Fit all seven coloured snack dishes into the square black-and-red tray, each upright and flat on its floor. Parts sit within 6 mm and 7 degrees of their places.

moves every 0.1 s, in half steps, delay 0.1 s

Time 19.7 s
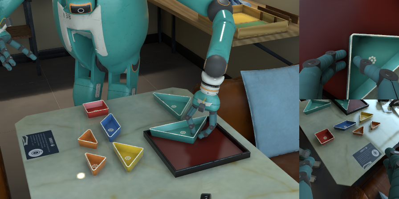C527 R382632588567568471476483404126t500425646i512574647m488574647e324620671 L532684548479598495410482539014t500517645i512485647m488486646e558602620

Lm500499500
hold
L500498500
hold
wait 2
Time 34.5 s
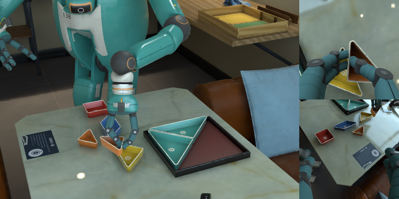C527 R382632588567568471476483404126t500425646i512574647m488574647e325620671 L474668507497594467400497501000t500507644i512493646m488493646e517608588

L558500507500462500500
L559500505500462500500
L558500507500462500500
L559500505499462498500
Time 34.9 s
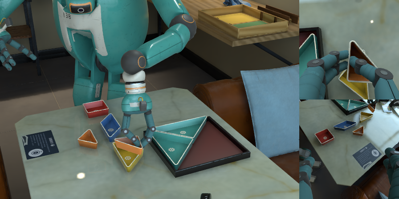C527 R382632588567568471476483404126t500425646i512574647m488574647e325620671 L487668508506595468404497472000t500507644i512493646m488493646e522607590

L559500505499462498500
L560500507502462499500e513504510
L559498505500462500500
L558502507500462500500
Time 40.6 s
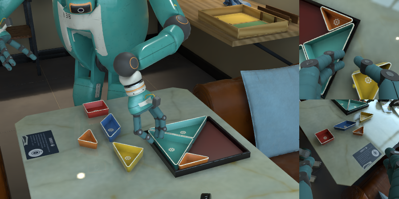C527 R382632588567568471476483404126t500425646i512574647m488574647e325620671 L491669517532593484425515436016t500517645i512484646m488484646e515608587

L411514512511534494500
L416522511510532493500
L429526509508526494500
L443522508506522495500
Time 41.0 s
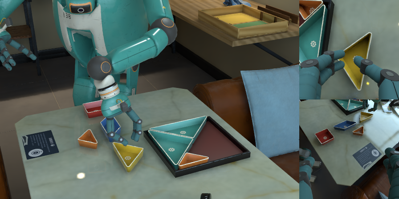C527 R382632588567568471476483404126t500425646i512574647m488574647e325620671 L475672519533593483414522455016t500517645i512484646m488484646e506609585

L462518506505516496500
L475514504
L488506501501504502500
hold
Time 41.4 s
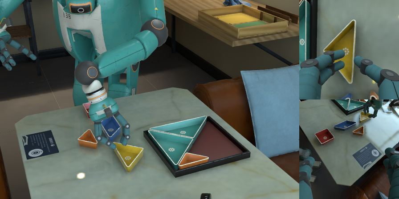C527 R382632588567568471476483404126t500425646i512574647m488574647e325620671 L467675520533593483410526464016t500517645i512484646m488484646e498610584

L503500500500500500500
hold
L500502500
L500510500
L502518499
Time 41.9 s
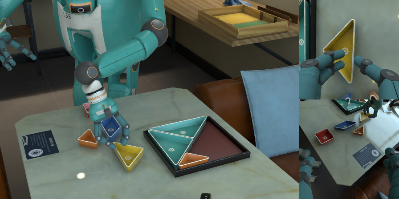C527 R382632588567568471476483404126t500425646i512574647m488574647e325620671 L467676520533593483410525464016t500517645i512484646m488484646e498610584

L502526499
L502530499500498500500
L500528500
L500522500t500497500i500504500m500503500
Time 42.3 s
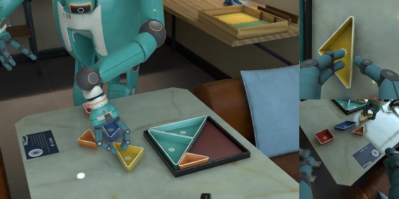C527 R382632588567568471476483404126t500425646i512574647m488574647e325620671 L467681520533593483410526464016t500517645i512484646m488484646e496611585

L500514500t500496500m500504500
L500508500t500496500i500505500m500504500
L500504500t500496500i500505500m500504500
Lt500496500i500505500m500504500
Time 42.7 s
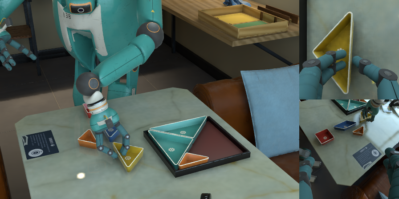C527 R382632588567568471476483404126t500425646i512574647m488574647e325620671 L467684520533593483411525463008t500513645i512488646m488488646e494612585

Lt500496500i500505500m500504500
Lt500496500i500505500m500504500
Lt500501500i500501500m500504500
Lt500499500i500502499m500501500
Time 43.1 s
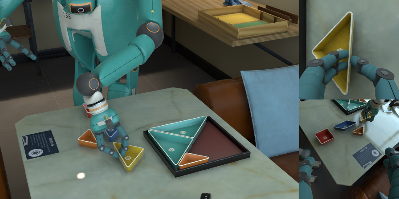C527 R382632588567568471476483404126t500425646i512574647m488574647e325620671 L467684520533593483411525463001t500510645i512492647m488492646e494612585

L500498500t500488494i500510495m500508496
L500488500t500476486i500519490m500516491
L500472500t500470480i500524486m500522487
L502454499t500472482
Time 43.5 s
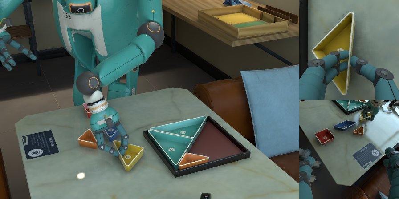C527 R382632588567568471476483404126t500425646i512574647m488574647e325620671 L467683520533593484411526463000t500508644i512494646m488494646e495612585

L507442500500502500500m500521488
L521440502500506500500i500523487
L539448505500510500500
L562466509500516500500
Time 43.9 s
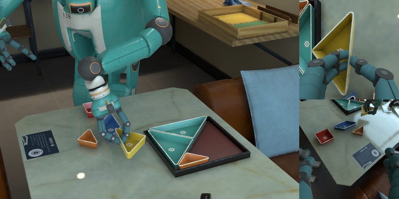C527 R382632588567568471476483404126t500425646i512574647m488574647e325620671 L470671520533593482409525466000t500508644i512494646m488494645e501608584

L580484510500522500500
L597494512500526500500
L605498513502528499500
L608500514502528499500e599478545
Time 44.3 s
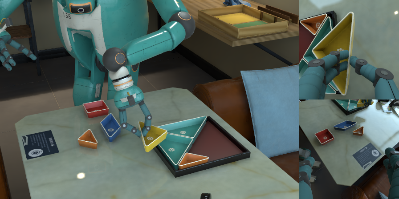C527 R382632588567568471476483404126t500425646i512574647m488574647e325620671 L489667522529593476405525482000t500508644i512494646m488494645e521605588

L608500514500528500500
L609500515500530500500
L608498514500530500500
L608502514500528500500
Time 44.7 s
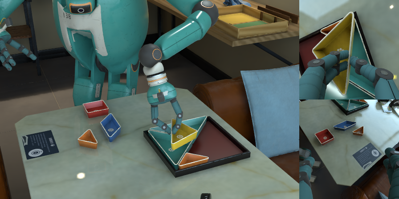C527 R382632588567568471476483404126t500425646i512574647m488574647e324620671 L512667525524593471403526503000t500508644i512494646m488494645e541598598

L608506514500528500500
L608510514500528500500
L602514513500528500500
L587516512500524500500
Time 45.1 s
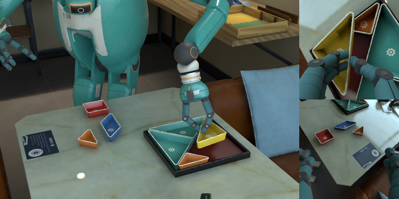C527 R382632588567568471476483404126t500425646i512574647m488574647e325620671 L535669528517593466406526523000t500508644i512494646m488494645e555588608

L570514510500518500500
L548510507500512500500
L528506504500508500500
L514502502
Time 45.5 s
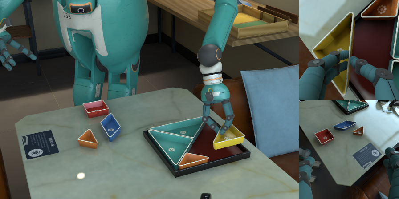C527 R382632588567568471476483404126t500425646i512574647m488574647e325620671 L548672530513593464410526535000t500508644i512494646m488494645e560583614

hold
hold
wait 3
L498502501
hold
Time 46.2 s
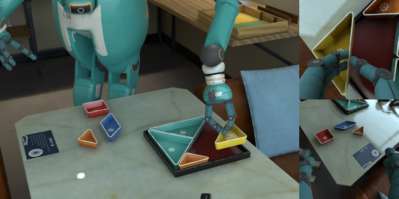C527 R382632588567568471476483404126t500425646i512574647m488574647e325620671 L549672530512593464410526536000t500508644i512494646m488494645e560583614

hold
hold
L500508500497498500500
L500516500
L501524502497498500500
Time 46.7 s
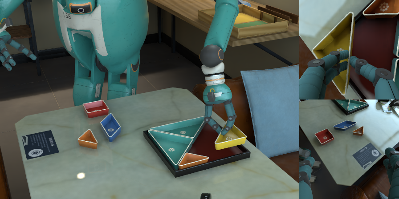C527 R382632588567568471476483404126t500425646i512574647m488574647e325620671 L549673530513592464410526535000t500508644i512494646m488494645e560583614

L500526500497498500500
L500530500
L500528500
L500524500499500498500
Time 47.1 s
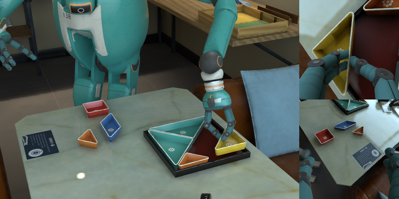C527 R382632588567568471476483404126t500425646i512574647m488574647e325620671 L549679530513592463410527533000t500508644i512494646m488494645e559588614

L500520500
L500514500
L500510500t500479488i500518490m500517491
Lt500493497i500506498m500506498
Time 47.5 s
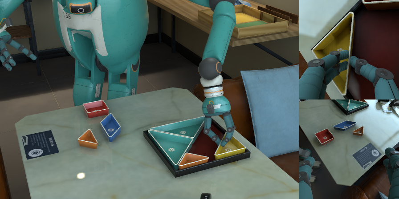C527 R382632588567568471476483404126t500425646i512574647m488574647e325620671 L549683530514592462410527533000t500508644i512494646m488494645e558591614

Lt500501500i500499500m500499500
Lt500502500i500498500m500498500
Lt500503500i500497500m500497500
Lt500504500i500496500m500496500
Lt500507500i500493500m500493500
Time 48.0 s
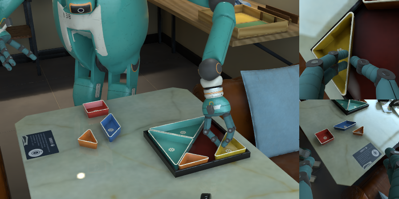C527 R382632588567568471476483404126t500425646i512574647m488574647e325620671 L549684530514592462410527533003t500511644i512491646m488491646e558591614

Lt500505501
hold
Li500498500m500498501
Lt500501500
L500498500t500501500i500499500
hold
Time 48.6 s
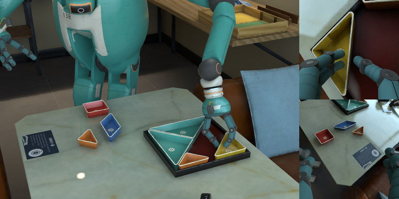C527 R382632588567568471476483404126t500425646i512574647m488574647e325620671 L549684530514592462410527533016t500517645i512484646m488484647e558591614

L500498500
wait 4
L502500499
L502498499
hold
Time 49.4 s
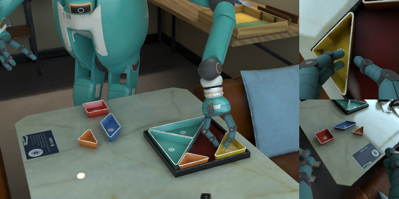C527 R382632588567568471476483404126t500425646i512574647m488574647e325620671 L549683530514591462410527533017t500518645i512484646m488484647e558591614

hold
hold
L500488500
L500472500
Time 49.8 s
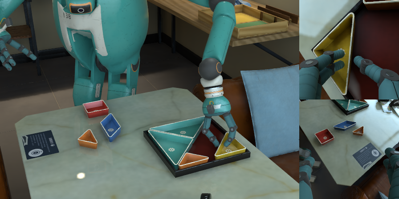C527 R382632588567568471476483404126t500425646i512574647m488574647e325620671 L549683530514592462410527533017t500518645i512484646m488484647e558591614

L498454501
L491444504501502502500
L478442507504506502500
L463448511507508502500
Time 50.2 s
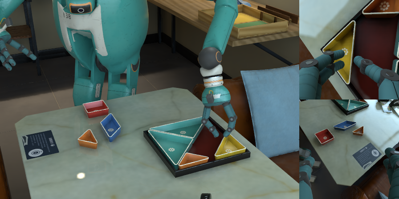C527 R382632588567568471476483404126t500425646i512574647m488574647e325620671 L548673531513592462410527534017t500518645i512484646m488484647e560584615

L445464517507512502500
L430482523508516504500e500494500
L419494529509518506500
L414498532509518506500
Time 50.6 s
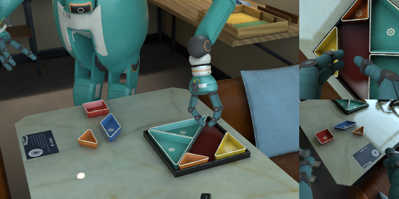C527 R382632588567568471476483404126t500425646i512574647m488574647e325620671 L535666535507594466413523544017t500518645i512484646m488484647e561578614

L412504536509518506500
L412500536509520506500
L413500538509520508500
L413500541509520508500
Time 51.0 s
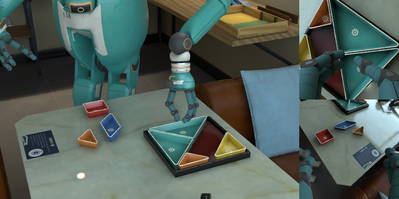C527 R382632588567568471476483404126t500425646i512574647m488574647e325619671 L516666543499596472420516558017t500518645i512484646m488484647e560580613

L413500544508520507500
L414500545508520507500
L412500546506518508500
L412500549506518508500
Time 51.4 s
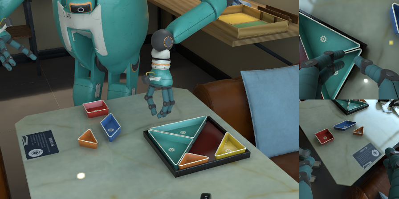C527 R382632588567568471476483404126t500425646i512574647m488574647e325619671 L497666553491597478429509570017t500518645i512484646m488484647e557584611

L411500552506520508500
L413502554506520508500
L412502556506520511500
L412500556506520511500
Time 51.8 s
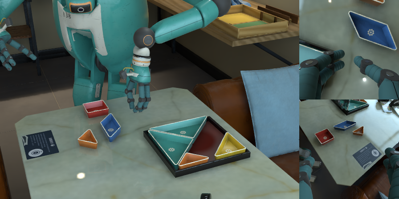C527 R382632588567568471476483404126t500425646i512574647m488574647e325619671 L475666566481597485441501580017t500518645i512484646m488484647e552593607

L412504559504520509500
L411512562504520509500
L414522562503518510500
L417528560503518510500
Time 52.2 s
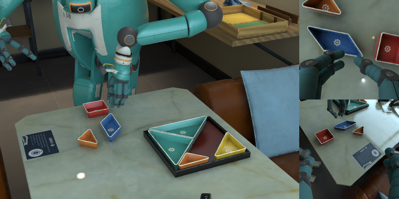C527 R382632588567568471476483404126t500425646i512574647m488574647e325619671 L458668577473596490452495587017t500518645i512484646m488484647e546601604

L430530553502516509500
L444530545502512506500
L461524532501508504500
L476516518500506503500
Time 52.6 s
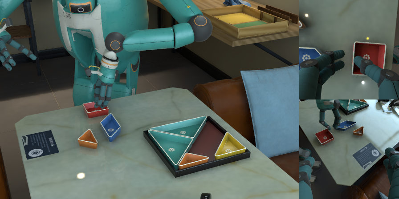C527 R382632588567568471476483404126t500425646i512574647m488574647e325619671 L444674589467594495461492592017t500518645i512484646m488484647e537612604

L490508507
hold
hold
L501508502
L501518502501500502500
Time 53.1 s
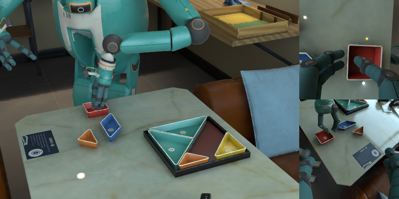C527 R382632588567568471476483404126t500425646i512574647m488574647e325619671 L442676590466594495463492593017t500518645i512484646m488484647e535615604

L500528500
L502530499
L500526500
L500522500t500496500i500504500m500505500
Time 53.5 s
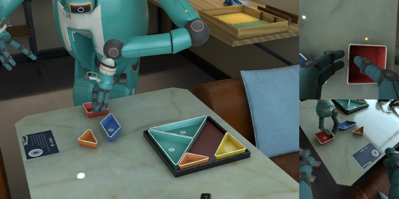C527 R382632588567568471476483404126t500425646i512574647m488574647e325619671 L442681590466594496463491593017t500518645i512484646m488484647e535617606

L500514500i500505500m500506500
L500508500t500495500m500506500
Lt500495500i500505500m500506499
Lt500496500i500505500m500506499
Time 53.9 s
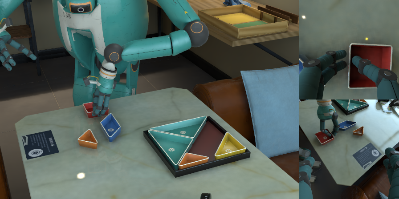C527 R382632588567568471476483404126t500425646i512574647m488574647e325619671 L442684590466594496463491593007t500513645i512488647m488490647e535618606

Lt500495500i500505500m500505500
Lt500498500i500505500m500501500
Lt500495498i500504498m500504498
Lt500483491i500512494m500513493
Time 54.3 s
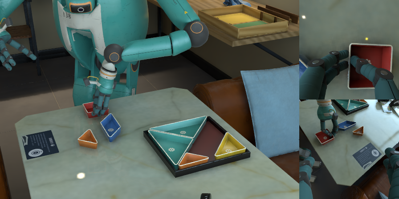C527 R382632588567568471476483404126t500425646i512574647m488574647e325619671 L442684590466594496463491593000t500510646i512493647m488493647e535618606

L500498500t500473483i500520489m500522488
L500486500t500471481i500522488m500523487
L500472500i500522488m500524487
L500454500500498500500
L503442498500496500500
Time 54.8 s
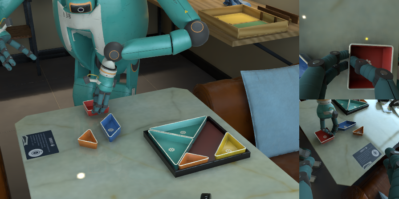C527 R382632588567568471476483404126t500425646i512574647m488574647e325619671 L442681590466594496463491593000t500508644i512494646m488494646e535617606

L512440489500492500500e513478490
L520446483502486499500
L532464473502478499500
L541480464500472500500
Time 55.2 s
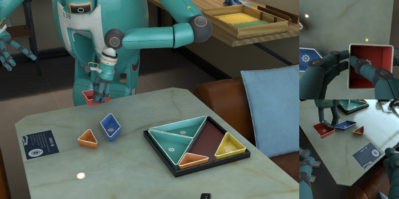C527 R382632588567568471476483404126t500425646i512574647m488574647e325620671 L445668587467594493456491589000t500508644i512494646m488494646e539610604

L550496460500466500500
L553500455500462500500
L555500456500462500500
L555500456500462500500
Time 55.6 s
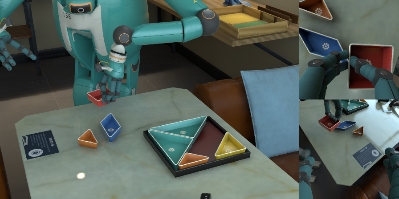C527 R382632588567568471476483404126t500425646i512574647m488574647e325620671 L455667579469594486437491577000t500508644i512494646m488494646e545607607

L555500456500460500500
L556500458500460500500
L555500461500462500500
L555500461499462498500
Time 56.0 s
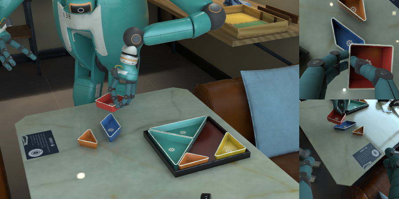C527 R382632588567568471476483404126t500425646i512574647m488574647e325620671 L467667570474594478417490556000t500508644i512494646m488494646e550603611

L555500461497460500500
L554500462500460500500
L555500463500460500500
L555500463500462500500
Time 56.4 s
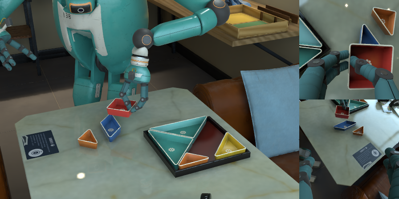C527 R382632588567568471476483404126t500425646i512574647m488574647e325620671 L479667561482594471405490529000t500508644i512494646m488494646e554601614

L555500466500462500500
L553500467500460500500
L555500466499460498500
L556500468499462498500
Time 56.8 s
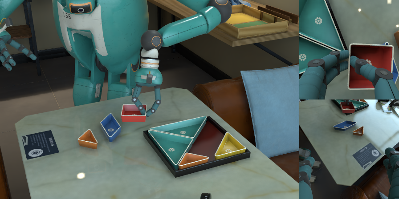C527 R382632588567568471476483404126t500425646i512574647m488574647e325620671 L491667553490594467400490500000t500508644i512494646m488494646e556600616

L554498469500462500500
L554500469500460500500
L554500469500460500500
L554500472500462500500e497510502
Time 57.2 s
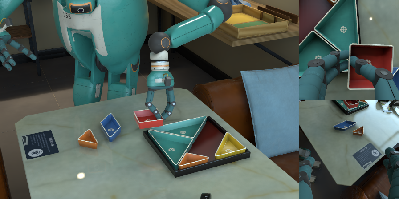C527 R382632588567568471476483404126t500425646i512574647m488574647e325620671 L504667545502594466406490468000t500508644i512494646m488494646e556600616

L554498472499462498500
L553500475499460498500
L553500475500460500500
L555500473500462500500
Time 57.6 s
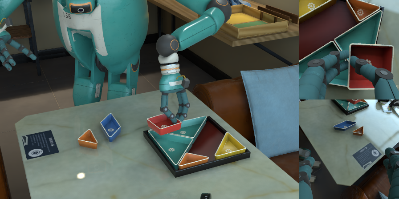C527 R382632588567568471476483404126t500425646i512574647m488574647e325620671 L515667540511594468417490445000t500508644i512494646m488494646e556601616

L556502475499462498500
L554506479499462498500
L553512480500462500500
L552514479498464501500
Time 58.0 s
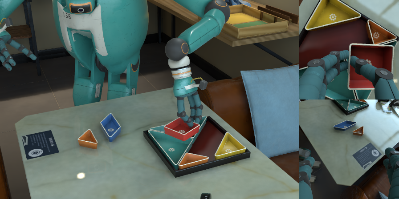C527 R382632588567568471476483404126t500425646i512574647m488574647e325620671 L527668535520594472436491424000t500508644i512494646m488494646e554602615

L544514482499468498500
L535514486499474498500
L522512493500482500500
L515508496500490500500
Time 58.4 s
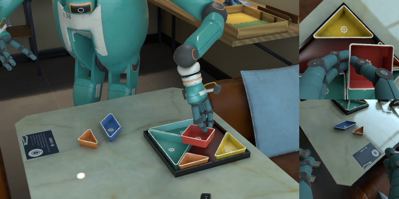C527 R382632588567568471476483404126t500425646i512574647m488574647e325620671 L537671531526594477456490411000t500508644i512494646m488494646e551604612

hold
L502502499
hold
hold
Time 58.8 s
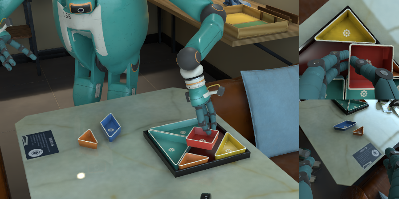C527 R382632588567568471476483404126t500425646i512574647m488574647e325620671 L539672531527594478460490409000t500508644i512494646m488494646e551605612

L503506500502500499500
L503514500504500499500
L502522499
L502526499
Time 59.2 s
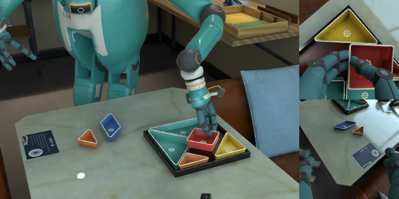C527 R382632588567568471476483404126t500425646i512574647m488574647e325620671 L539674531527594480460492409000t500508644i512494646m488494646e549606611

L502528499502500499500
L500528500
L498524501500500500500
L501520502
